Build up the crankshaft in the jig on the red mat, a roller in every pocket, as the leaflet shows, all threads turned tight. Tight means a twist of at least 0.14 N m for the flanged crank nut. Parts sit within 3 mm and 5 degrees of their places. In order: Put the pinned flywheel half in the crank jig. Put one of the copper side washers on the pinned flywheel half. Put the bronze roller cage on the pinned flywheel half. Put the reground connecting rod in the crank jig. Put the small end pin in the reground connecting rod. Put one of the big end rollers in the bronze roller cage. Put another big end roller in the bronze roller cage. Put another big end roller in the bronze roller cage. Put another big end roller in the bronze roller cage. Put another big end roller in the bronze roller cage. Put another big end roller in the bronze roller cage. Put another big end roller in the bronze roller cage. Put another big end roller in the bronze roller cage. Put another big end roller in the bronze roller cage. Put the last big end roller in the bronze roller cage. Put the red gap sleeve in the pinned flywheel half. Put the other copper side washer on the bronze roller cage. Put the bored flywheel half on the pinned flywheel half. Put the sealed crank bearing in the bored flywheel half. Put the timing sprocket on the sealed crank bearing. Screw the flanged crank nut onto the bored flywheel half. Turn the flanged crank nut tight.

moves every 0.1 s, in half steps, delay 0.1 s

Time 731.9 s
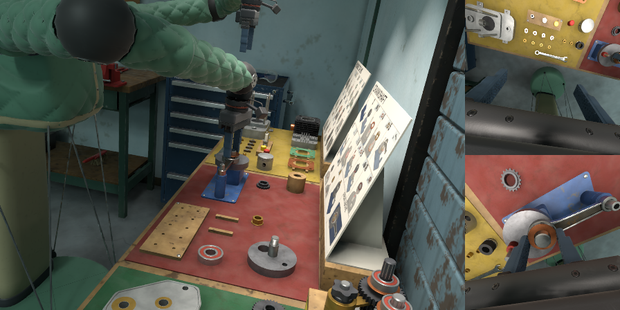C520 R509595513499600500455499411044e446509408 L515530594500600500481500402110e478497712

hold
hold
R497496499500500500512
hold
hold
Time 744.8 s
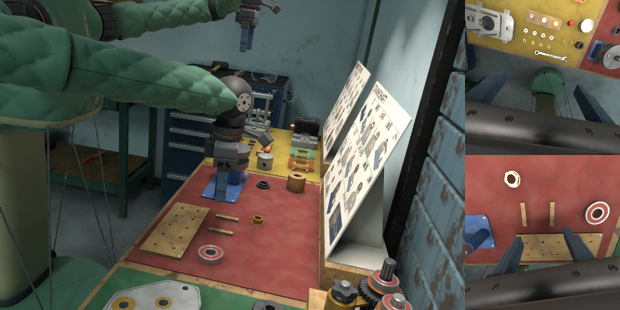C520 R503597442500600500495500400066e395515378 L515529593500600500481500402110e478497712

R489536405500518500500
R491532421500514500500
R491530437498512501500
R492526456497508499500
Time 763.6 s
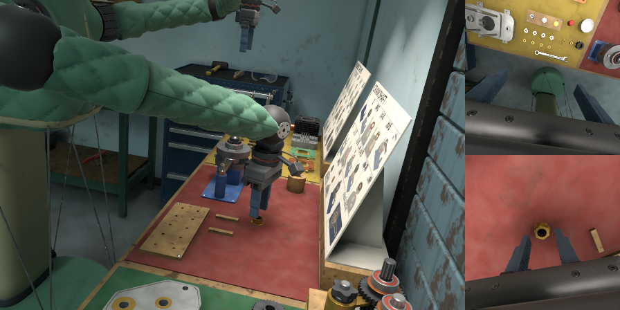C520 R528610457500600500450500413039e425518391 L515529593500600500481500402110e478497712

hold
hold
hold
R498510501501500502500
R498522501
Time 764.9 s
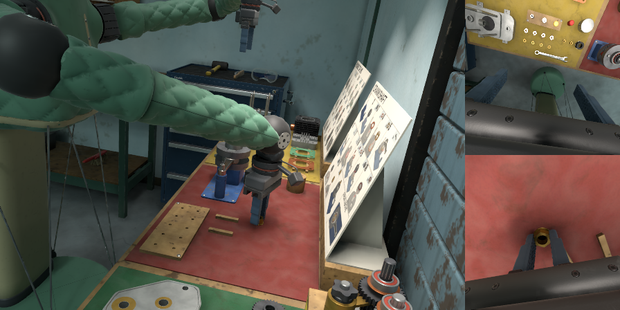C520 R528616458499600500450499413023e427520393 L515529593500600500481500402110e478497712

hold
R496492502500500500493
R495474513500498500504
R491450530501496497500
R483430559499492498500e521472515
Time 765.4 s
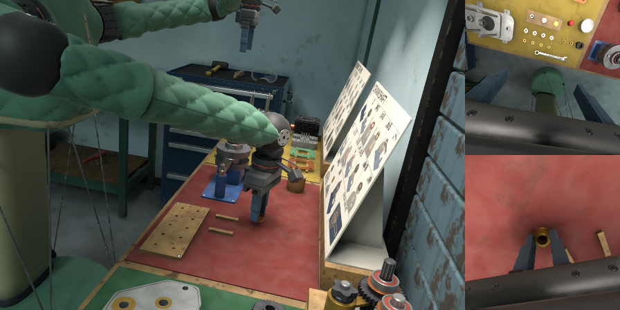C520 R527611461500600500451500413023e426519392 L515529593500600500481500402110e478497712

R475420582500488500500e531466522
R472416600501486502500e537464528
R471420603501484502500
R471420609500482500500
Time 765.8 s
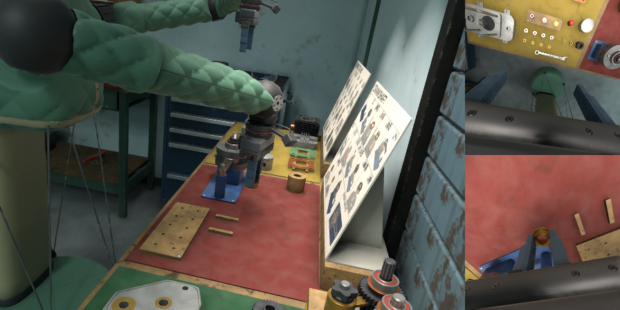C520 R522595479499600500460500408023e431510396 L515530593500600500481500402110e478497712

R471420607500482500500
R470422605500484500500e551464544
R470422605501484502500e552462548
R471436598501486502500e550468547
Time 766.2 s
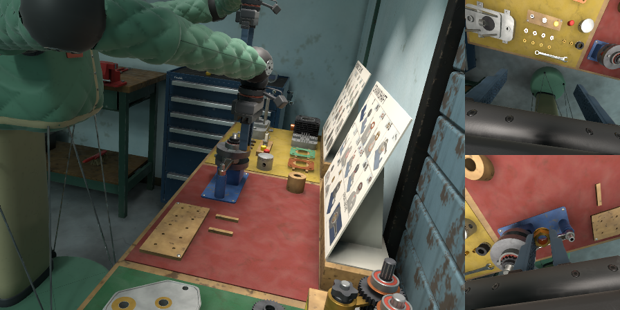C520 R517581498500600499470499405023e437504401 L515529593500600500481500402110e478497712

R473452591502488499500
R478476574502490499500
R482500555500492500500
R488518533
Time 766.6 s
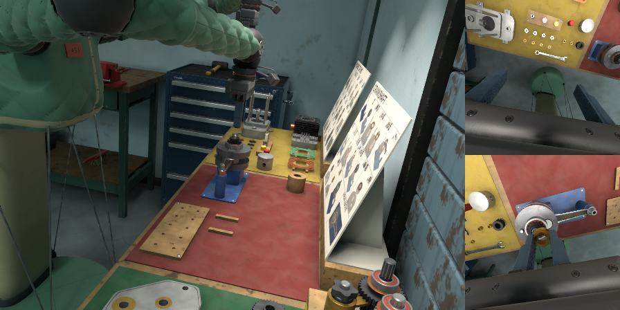C520 R511574517499600499478499402023e446499411 L515530594500600500481500402110e478497712

R493522514
R496516502
hold
hold
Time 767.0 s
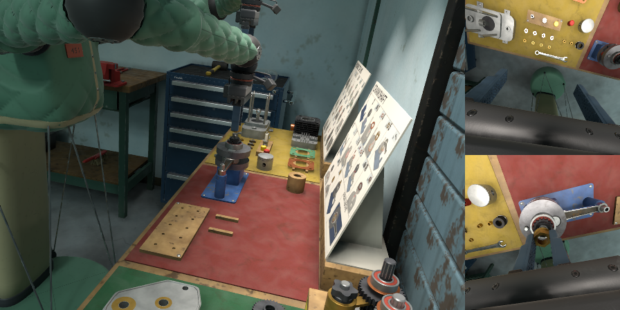C520 R511578519500600499479499402023e448500412 L515530593500600500481500402110e478497712

hold
hold
hold
R497498497
R496496495
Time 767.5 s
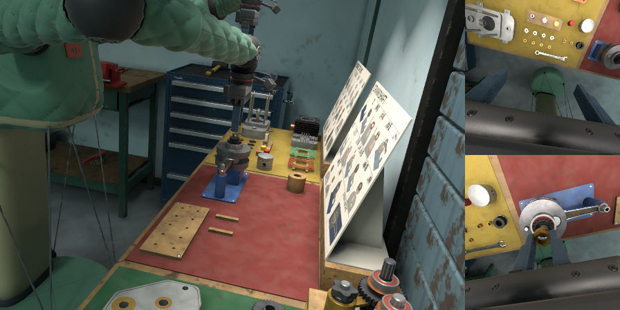C520 R511578519500600499479499402023e448500412 L515530594500600500481500402110e478497712

hold
hold
R497498499
hold
R497500499
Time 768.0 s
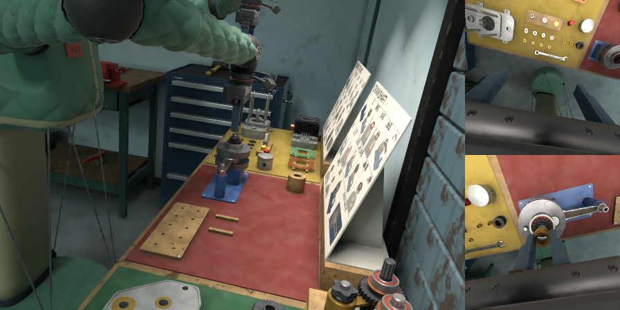C520 R511578519500600499479499402023e448500412 L515529594500600500481500402110e478497712

R497502499503500501500
R497504499
R497506499
R497506499
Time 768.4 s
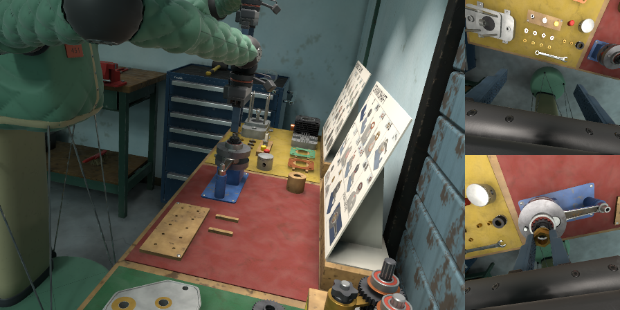C520 R511579519499600500479500402023e448502411 L515530594500600500481500402110e478497712

R497506499
R497506499
R497506499
R497504499
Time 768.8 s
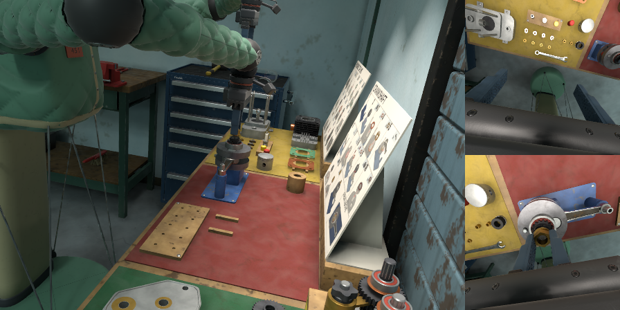C520 R511581519499600500479500402023e448502411 L515530594500600500481500402110e478497712

hold
hold
hold
R497498499501526502500e508500508
R497498499500556500500
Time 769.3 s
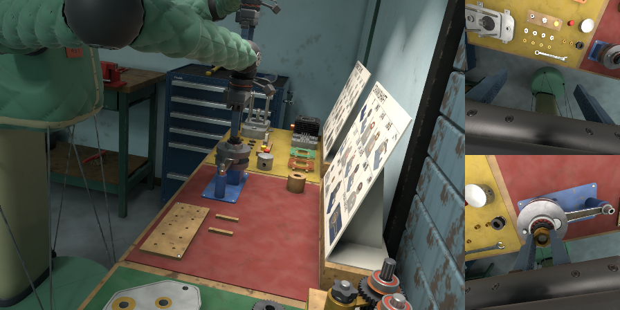C520 R511581519499600501478500403023e448502412 L515530594500600500481500402110e478497712

R497498499500586500500
R497498499500604500500e503496503
R497498499500614500500
R497498499500612500500e504494505
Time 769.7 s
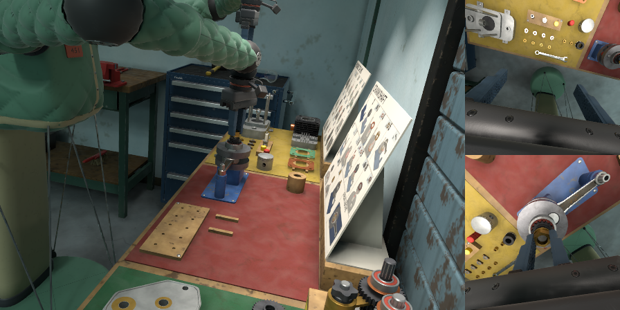C520 R511581519499600501424500435023e448500412 L515529594500600500481500402110e478497712

R497498497500616500500
R497498497500614500500e505494507
R497498497500616500500
R497498497500616500500e508494510
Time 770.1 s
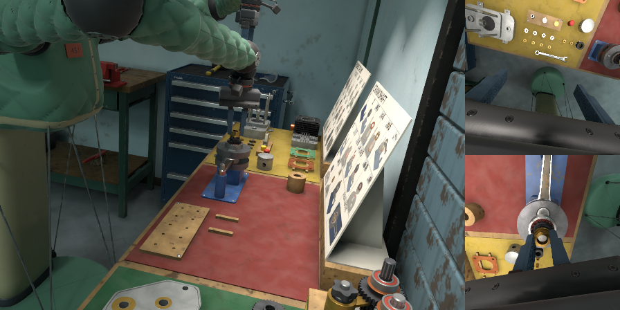C520 R511581519500600501401500512023e447498412 L515530594500600500481500402110e478497712

R497498497500616500500
R497498497500612500500e510492513
R497498497500614500500
R497498497500616500500e511492515
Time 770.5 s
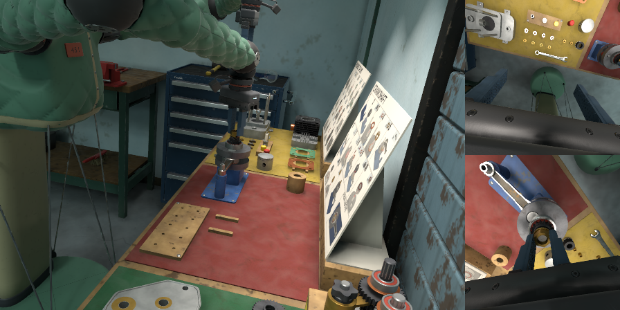C520 R511582519501600501433500574023e447496413 L515530594500600500481500402110e478497712

R497498497500616500500
R497498497498616501500e512492514
R497498497498616501500
R496498500498616501500e513490516
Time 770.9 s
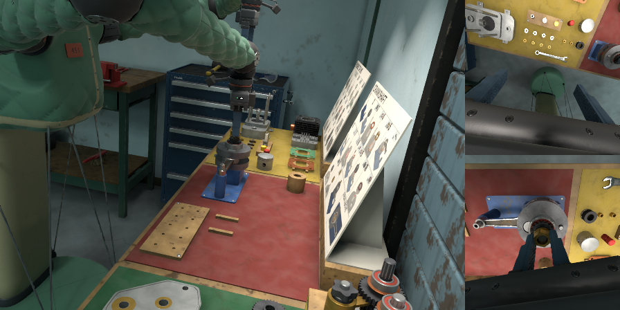C520 R511582519501600500509500600023e448493414 L515529594500600500481500402110e478497712

R496498500498614501500
R496498500498616501500e511486517
R497498497498612501500
R497498499498594501500
